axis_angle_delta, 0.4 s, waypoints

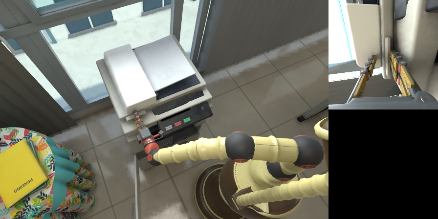R 594 505 574, 98 0 -19, -19 -2 -98, 41. Camera 80 583 1635, 41 -20 -89, -42 -91 1

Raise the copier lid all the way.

position: 0.5 0.0 6.2; rotation: 0.23 0.97 -0.10 0.9; gripper: 4.0
